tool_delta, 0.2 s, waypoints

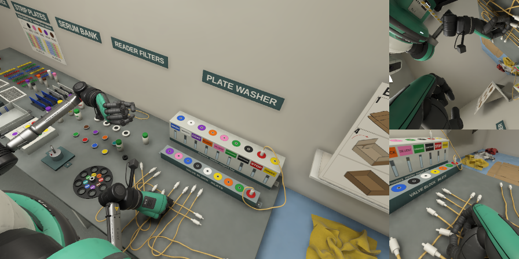R -70 751 385, 11 88 47, 97 2 -26, 0, tips 18 36 106, 19 52 108, 7 43 69, -10 40 61, -21 40 55. L -160 475 545, 99 -10 4, -4 0 100, 6, tips 17 -32 106, 18 -62 108, 6 -44 74, -10 -40 66, -21 -39 59. Base. Camera 754, 5 70 71, 100 -7 0

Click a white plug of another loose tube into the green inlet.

R500500500499500501500t501506497i501495497m500500497r500500498l500501498 L500499501500501500499t500500500i500500500m499500500r500500500l500500500 B500500500
